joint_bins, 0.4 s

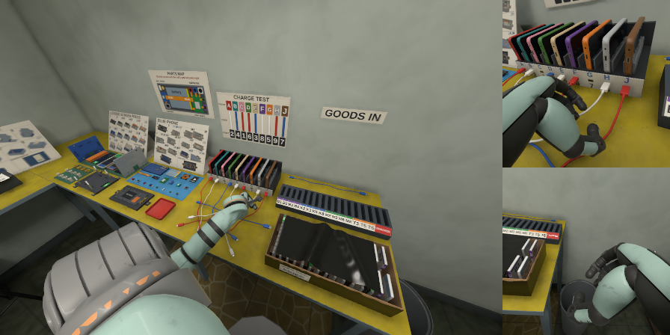R joints -6 63 6 128 88 -64 60, 381 -285 1014, 2 57 -82, 100 -3 0, 14, tips 14 21 91, 14 58 92, 6 37 62. L joints -4 23 6 111 18 -75 106, 441 412 870, 53 -21 -82, -38 -93 0, 13, tips 14 -21 90, 14 -58 91, 6 -37 63. Torso joints 318. Base. Head 43 35. Camera 84 60 1461, 56 56 -61, 69 -73 -4

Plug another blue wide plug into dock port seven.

128 128 128 128 128 128 128 43 128 128 128 128 128 128 128 128 128 105 165 117 135 167 174 87 43 128 128 128 128 128 128 128 128 128 128 128 128 128 128 128
